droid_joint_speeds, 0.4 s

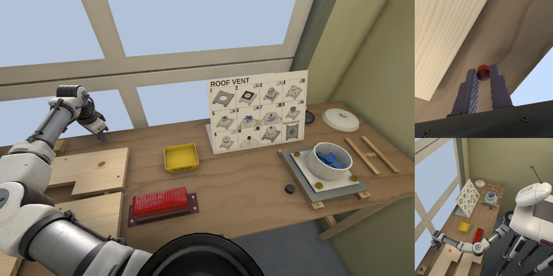R joints -70 88 88 69 -84 -83 39, 788 381 70, 14 7 -99, 61 78 14, 16. Torso joints 664. Base. Camera 249 -7 605, 68 -6 -73, -9 -100 0

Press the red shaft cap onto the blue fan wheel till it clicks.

[-0.44, 0.08, 0.05, 1.03, 0.30, 0.38, 0.72, 1.00, 0.003, 0.000, 0.000, 0.000]
